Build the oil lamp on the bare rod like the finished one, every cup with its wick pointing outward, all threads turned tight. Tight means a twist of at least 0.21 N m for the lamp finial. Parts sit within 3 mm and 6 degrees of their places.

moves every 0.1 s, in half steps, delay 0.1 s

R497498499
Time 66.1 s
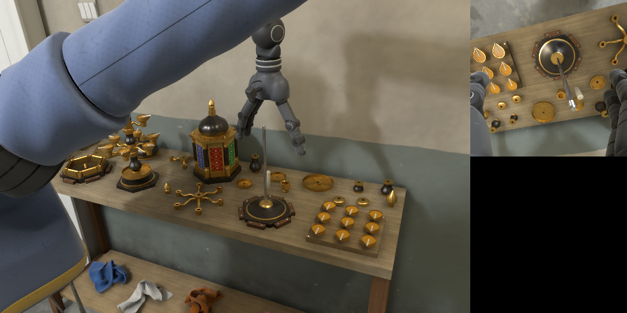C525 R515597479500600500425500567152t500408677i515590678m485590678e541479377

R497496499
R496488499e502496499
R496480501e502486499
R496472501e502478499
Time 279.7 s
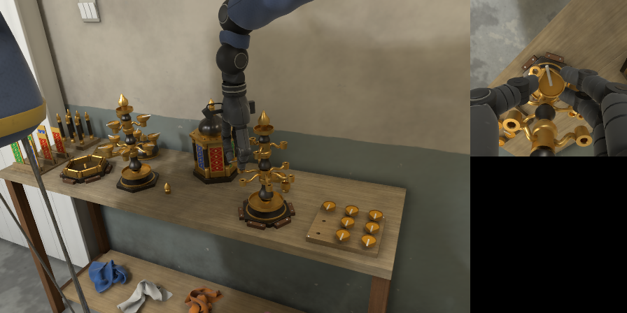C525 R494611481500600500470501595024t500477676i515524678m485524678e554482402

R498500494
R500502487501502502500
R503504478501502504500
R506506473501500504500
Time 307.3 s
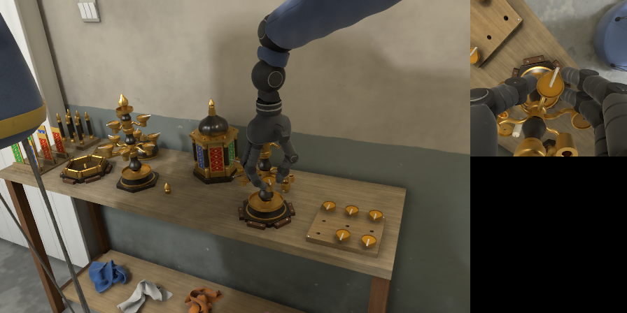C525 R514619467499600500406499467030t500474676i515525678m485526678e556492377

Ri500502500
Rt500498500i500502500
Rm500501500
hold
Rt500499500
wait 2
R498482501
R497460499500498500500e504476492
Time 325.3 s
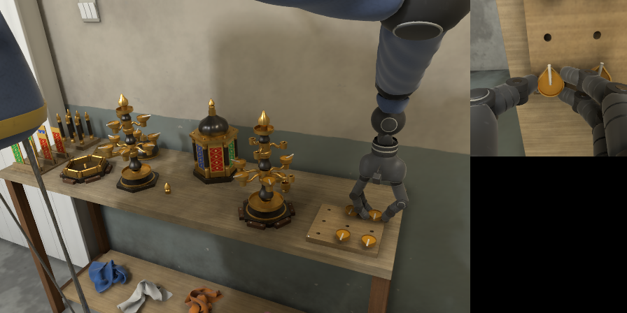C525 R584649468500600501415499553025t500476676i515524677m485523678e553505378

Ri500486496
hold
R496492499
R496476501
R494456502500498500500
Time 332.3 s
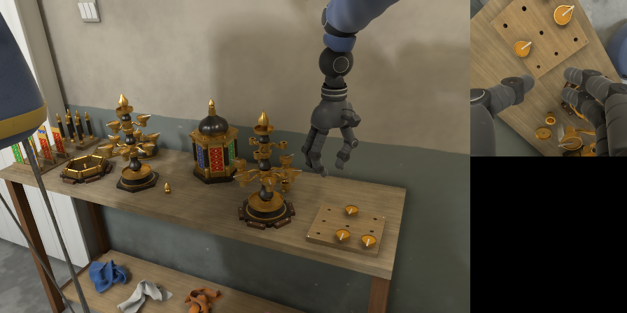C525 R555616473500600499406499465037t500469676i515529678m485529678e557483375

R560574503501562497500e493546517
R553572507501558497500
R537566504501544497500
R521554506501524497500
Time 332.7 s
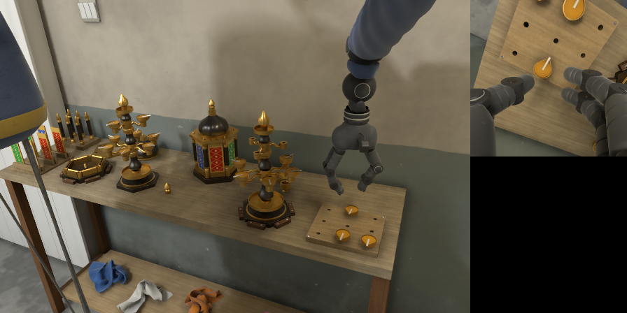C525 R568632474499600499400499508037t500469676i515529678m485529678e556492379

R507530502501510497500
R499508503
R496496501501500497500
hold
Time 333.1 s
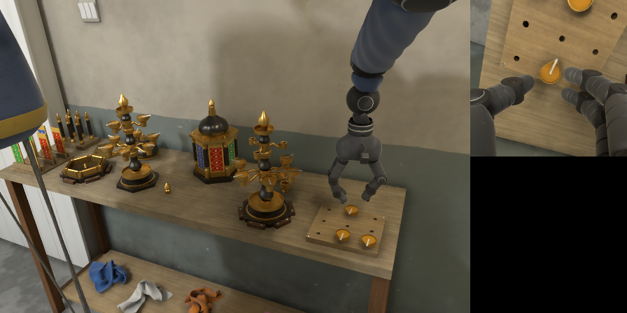C525 R570638475500600500401500515037t500469676i515529678m485529678e555497381

R497500499
R497516499500506500500
R496532499500512500500
R496538499501510497500
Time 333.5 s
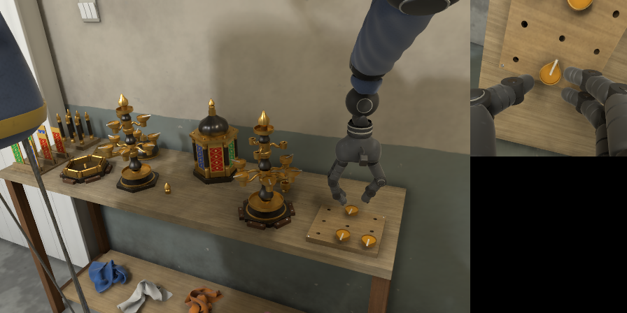C525 R570640474500600500402500518037t500469676i515529678m485529678e555498381

R496534501501506497500
R498528501
R496520499
R497508499
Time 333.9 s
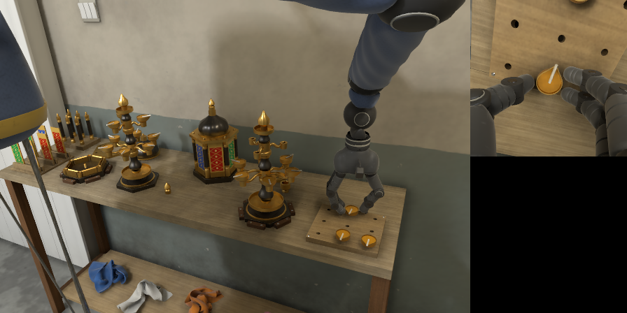C525 R570648475501600500403500522037t500469676i515529678m485529678e553503383

hold
hold
Rt500504500i500497500m500496500
Ri500496500
Rt500504500i500496500m500496500
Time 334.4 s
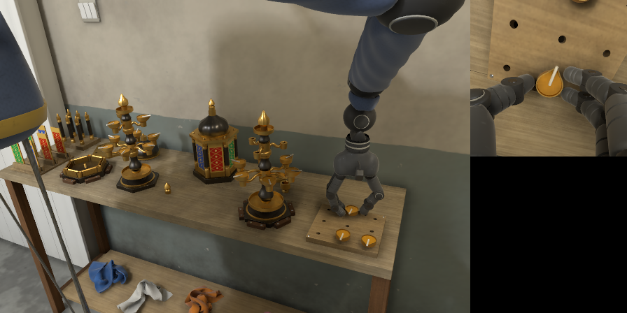C525 R570649475501600500403501522035t500470676i515528678m485528678e553504383

Rt500504500i500496500m500496500
Rt500499500i500496500m500496500
Rt500499500i500496500m500501500
Rt500501500i500501500m500499500
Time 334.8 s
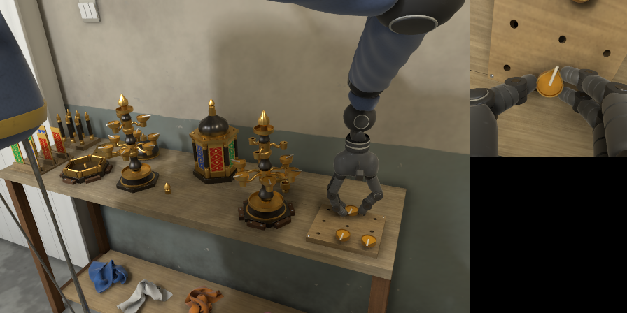C525 R570649475501600500402501522028t500473677i515524678m485524678e553504383

Rt500510498i500497499m500495499
Rt500515495i500492497m500490497
Rt500512496
Rt500512496i500490497m500489497
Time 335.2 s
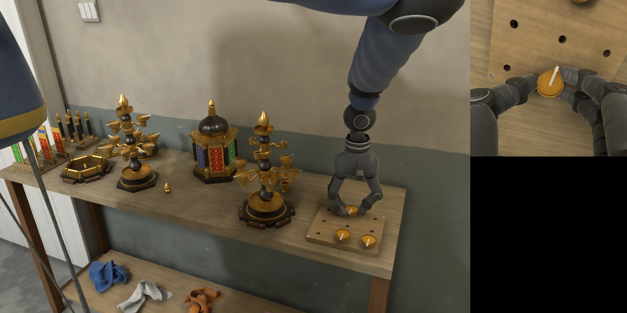C525 R570649475501600500403501522025t500475676i515523678m485524678e553504383

Rt500512496m500489496
hold
Ri500491497
hold
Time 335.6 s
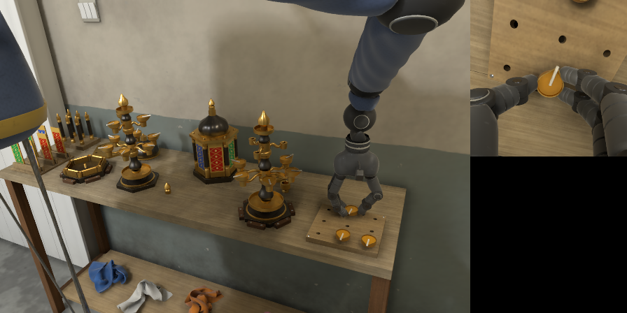C525 R570649475501600500403501522025t500475676i515522678m485523678e553504383

R498494501
R498476501e503486501
R494454502500502500500
R486434509500512500500
R472424518500526500500
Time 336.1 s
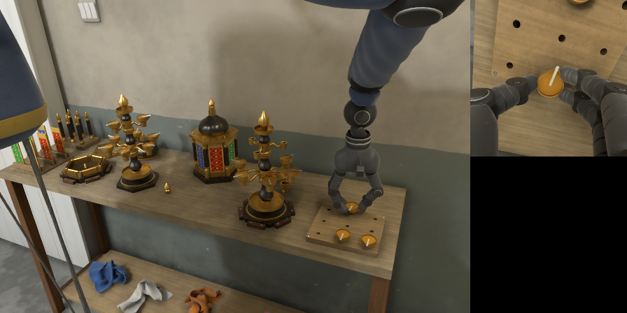C525 R570645475501600501403501523025t500475676i515522678m485523678e554501382

R461422528500542500500t500514495i500489497m500488496
R453426535500558500500t500516494i500488496m500487496
R446428541500566500500t500518493i500486495m500485495e500490525
R441430545498566501500e499486530
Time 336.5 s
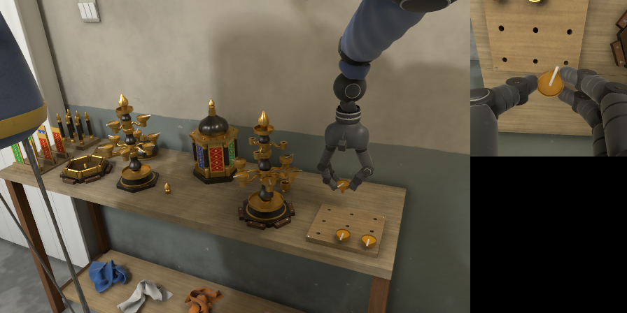C525 R563629480501600501414501550024t500476676i515522678m485523678e555497381

R438430548498566501500
R436430549501566502500e499480540
R436432549501566502500e501448552
R437432551500566500500e500436561
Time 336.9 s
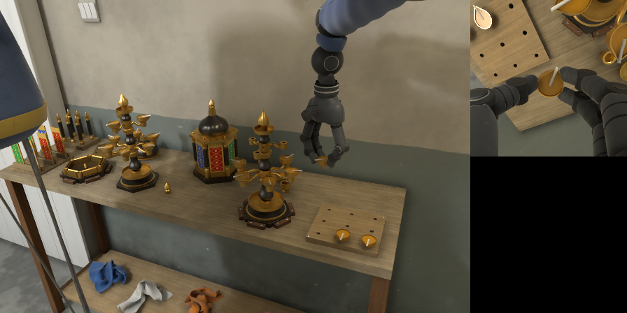C525 R551615490501600500447500585024t500476676i515522677m485523678e555493387

R435432551500566500500e496434565
R434434548500566500500e493438561
R434438543500566500500e491444560
R432444538499566503500
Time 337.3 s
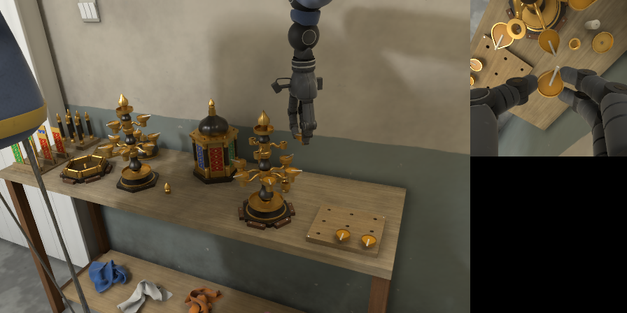C525 R538601500502600500493500600024t500476676i515522677m485523678e555479400

R430452530501566502500
R429460520501566502500
R425474502500564500500
R423486486500562500500
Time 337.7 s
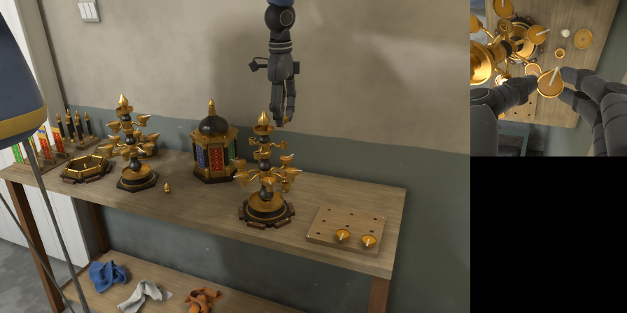C525 R523591507501600500540500592024t500476676i515522677m485523678e553475408

R429498471500540500500e497438516
R442502467e499430511
R465498478
R484502489499500503500t500515495i500488496m500487496
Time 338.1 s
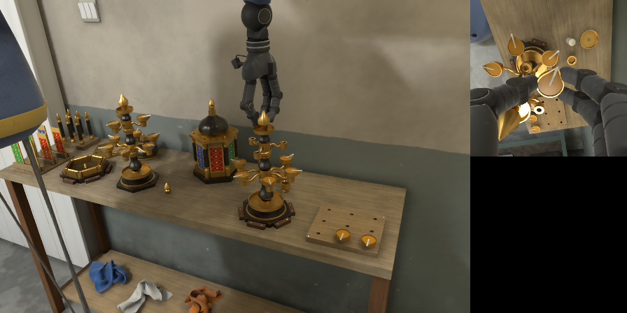C525 R510590502501600500565499576024t500476676i515522677m485523678e552468411

Rt500512496i500490497m500489496
Ri500491497
R496498499t500512496
R490498495m500490497
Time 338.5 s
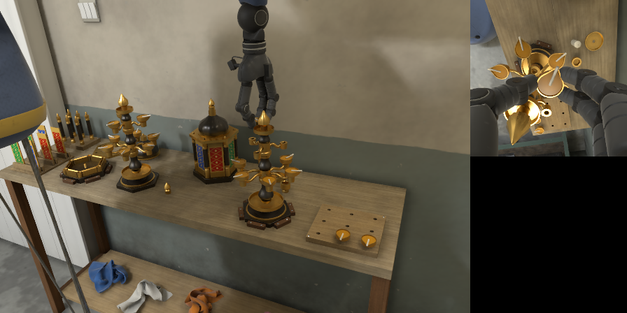C525 R508591501500600499565500576024t500475676i515522677m485523678e552468411

R487500492
R482502485499500498500
R479502482499502496500
R479502482
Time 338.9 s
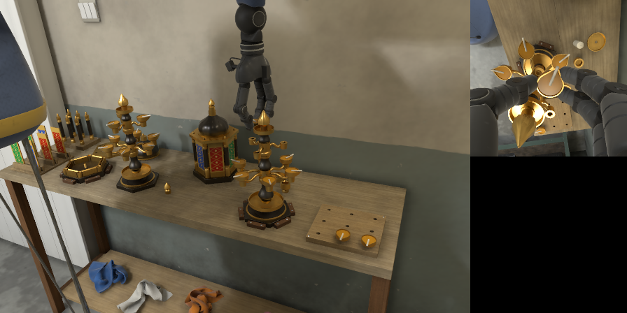C525 R506591499501600499565500576024t500475676i515522677m485523678e552468410

R483502487
R491506492
R495508497
R497508499
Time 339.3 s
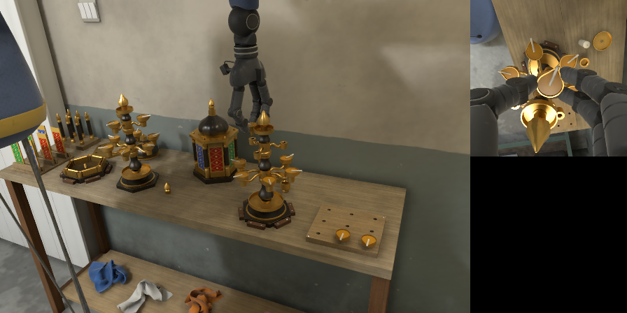C525 R503593496502600499566500576024t500475676i515522677m485523678e552470410

R496506501
R496504501
hold
hold
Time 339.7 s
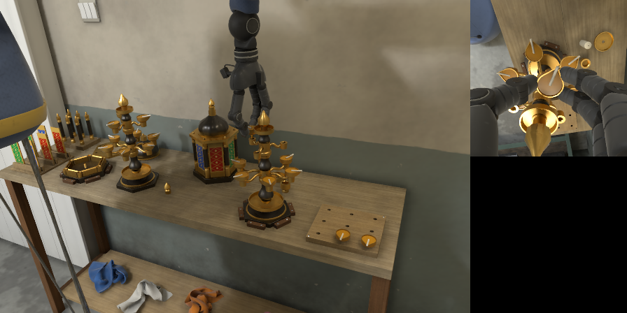C525 R503595497502600499566500576024t500475676i515522677m485523678e552471411

R497496499
hold
R497502499
R498508501
R498512501
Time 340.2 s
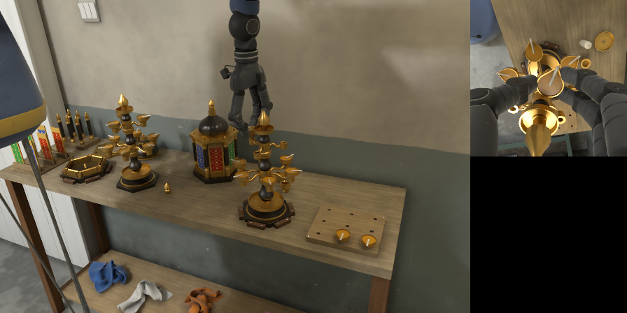C525 R503595496502600499566500576024t500475676i515522677m485523678e552471410

R498510501
hold
hold
hold
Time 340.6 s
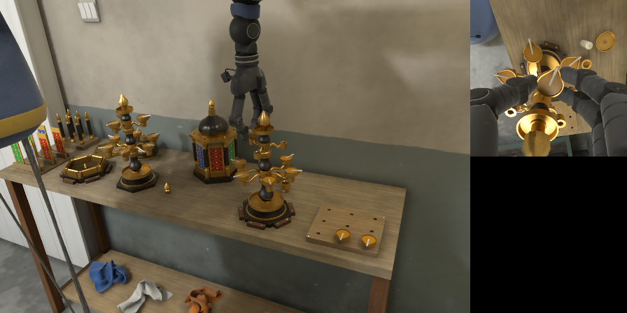C525 R503597497502600499566500576024t500475676i515522677m485523678e552473411

Rt500506498i500495498m500495498
Rt500499500i500499500m500499500
Rt500499500i500501500m500501500
Rt500498500i500503500m500503500
Rt500497500i500504500m500504500
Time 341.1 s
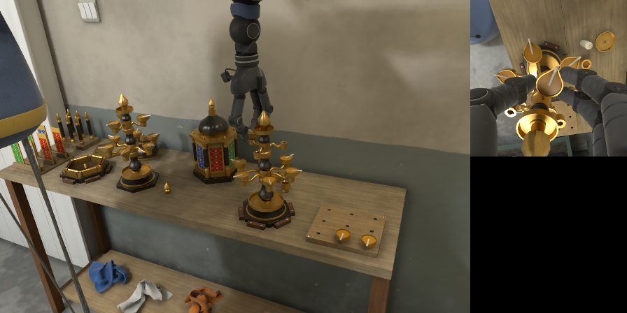C525 R504597497502600499566500576028t500473676i515523678m485524678e552473411

hold
Ri500503500m500502500
Rm500502500
Ri500502500
Rt500499500
hold
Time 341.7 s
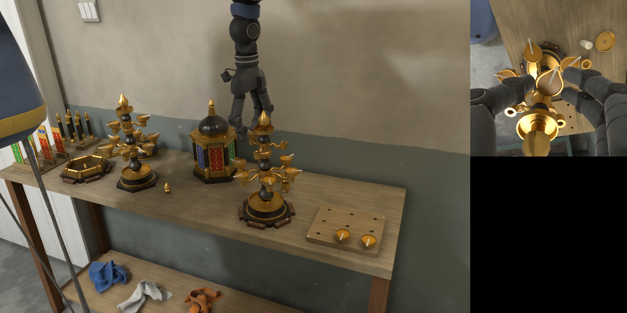C525 R503597497502600499566500576036t500470677i515529678m485529678e552473411

hold
R496474499e501482497
R497448497500498500500
R500420487500488500500
R506408475500474500500
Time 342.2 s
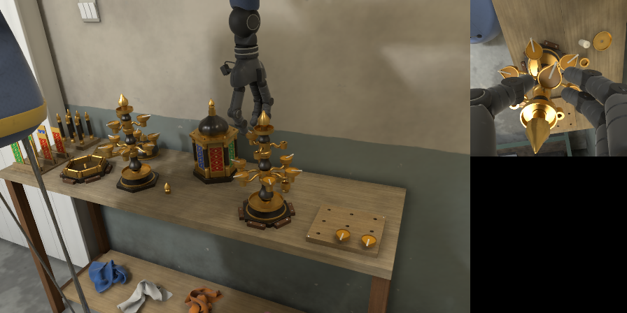C525 R504591496502600499564500576037t500469677i515529678m485529678e553469410

R525410462500454500500e513442439
R547432451498440501500e512444428
R571460447498434501500e509438421
R586490448498434501500e507456422
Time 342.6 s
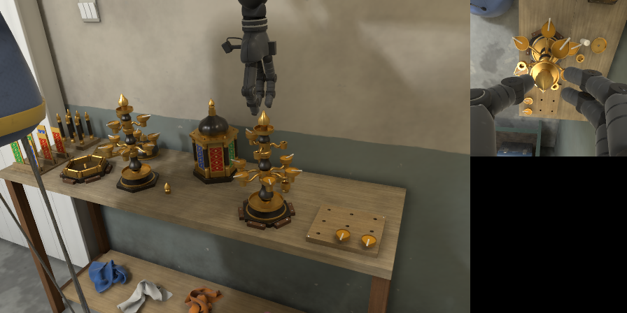C525 R511575487502600500534499594037t500469677i515529678m485529678e555457398

R590518448498436501500e511490418
R583542447498440501500e511516425
R576556443500442500500e509532427
R571560442500444500500e508544430
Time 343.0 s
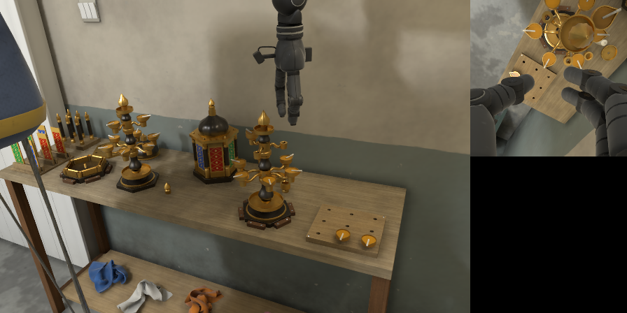C525 R530580476501600500488500599037t500469677i515529678m485529678e556453382

R567566442499446498500
R566570440499448498500
R563570443502450499500
R561574444500450500500e500532456
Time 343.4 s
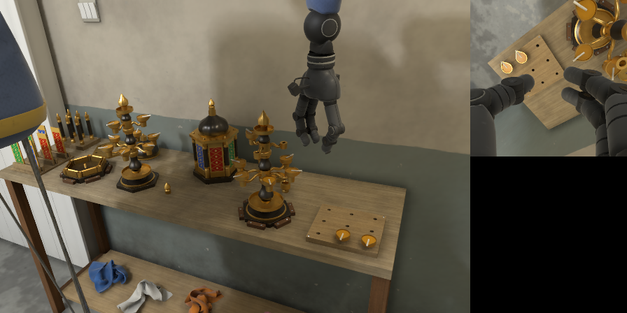C525 R545595463501600500451500587037t500469677i515529678m485529678e558461368

R560574446499450498500
R559576449499450498500
R557580449500450500500
R556582452500448500500
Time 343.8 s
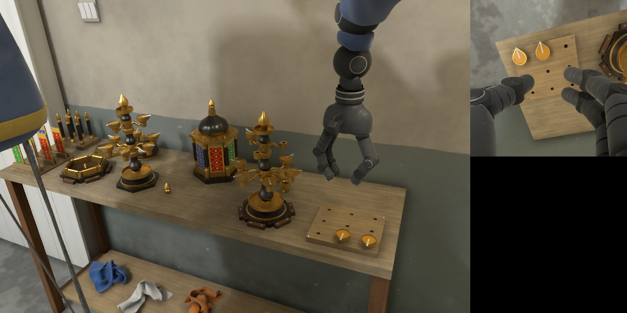C525 R558612452500600500423500564037t500469677i515529678m485529678e557467360

R552584455501448497500e496562476
R550586460501452497500
R535578467501470497500
R521562482
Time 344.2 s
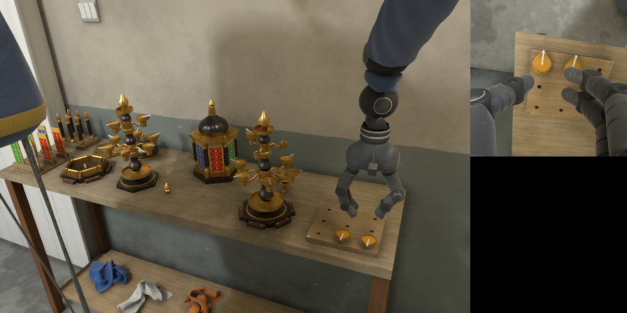C525 R570631443500600500406500533037t500469677i515529678m485529678e557477357

R506532494
hold
hold
hold
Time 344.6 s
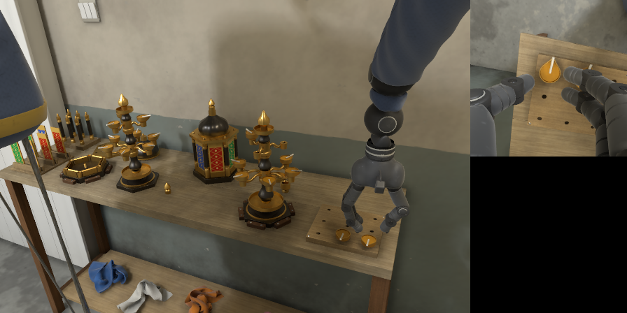C525 R572638442500600500405500531037t500469677i515529678m485529678e557482357

R497514499500504500500
R498532501498506501500
R498540501
R500534500500502500500
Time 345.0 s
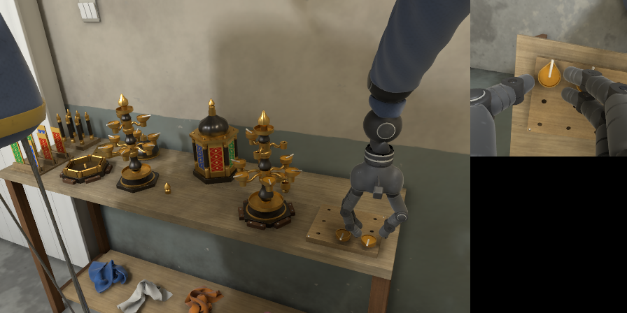C525 R572642442500600500406500534037t500469677i515529678m485529678e557484359

R497528497
R497518499
R496508499
hold
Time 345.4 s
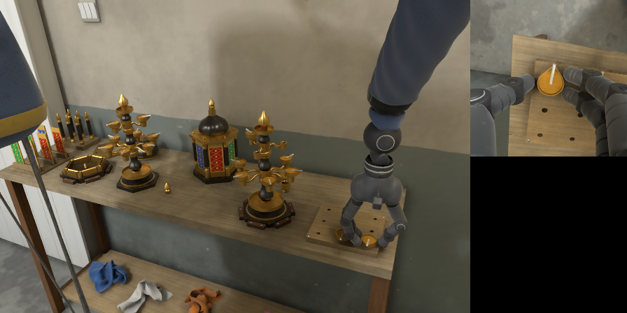C525 R572648441500600500406500534037t500469677i515529678m485529678e556488361

hold
Rt500504500i500496500m500496500
Rt500505500m500495500
Rt500505500i500496500m500495500
Rt500505500i500496500m500495500
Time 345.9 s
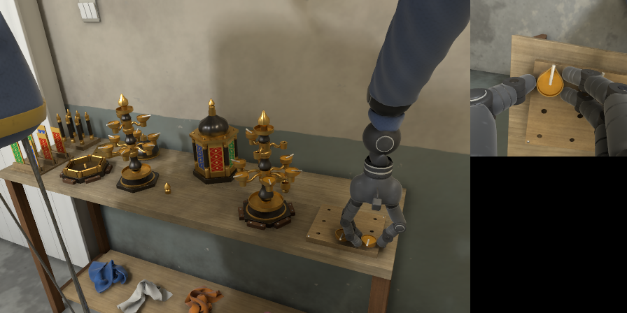C525 R572649441500600500406500534031t500472677i515526678m485526678e556489361

Rt500499500i500496500m500501500
Rt500499500i500499500m500501500
Rt500508497i500496499m500494498
Rt500515495i500492497m500489497
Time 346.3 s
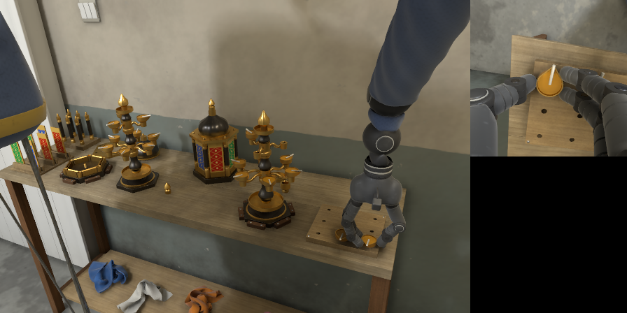C525 R572649441500600500406500534029t500473677i515524678m485526678e556489361

hold
Rt500513496i500491497m500488497
hold
hold
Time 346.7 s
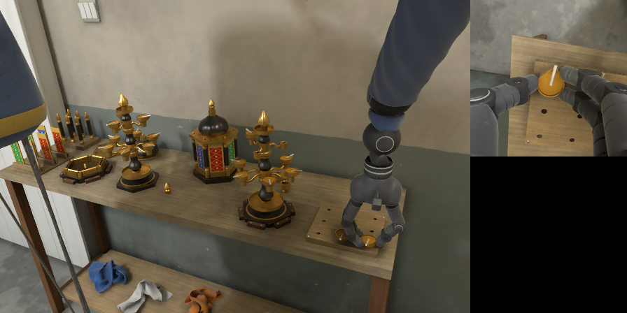C525 R572649441500600500406500534025t500476676i515523678m485524678e556489361

R498476501
R496454501
R488436508500486500500
R477430518500470500500t500514495i500490497m500488496
